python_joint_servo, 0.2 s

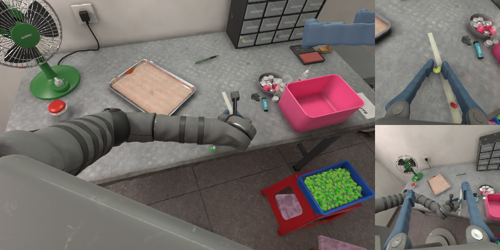R joints 62 49 -22 140 -120 88 10, 421 -82 499, 48 76 -43, 78 -59 -18, 124. L joints 44 16 -79 95 29 -103 -61, 591 31 21, 74 13 -66, 17 -99 0, 19. Camera 86 25 664, 52 19 -83, 35 -94 0
right.servo_j([1.074, 0.849, -0.390, 2.447, -2.103, 1.542, 0.171])
right.gripper.move(0.124)
left.servo_j([0.766, 0.280, -1.379, 1.650, 0.512, -1.795, -1.071])
left.gripper.move(0.019)

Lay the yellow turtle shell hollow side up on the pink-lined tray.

left.servo_j([0.778, 0.309, -1.345, 1.720, 0.561, -1.846, -1.090])
left.gripper.move(0.018)
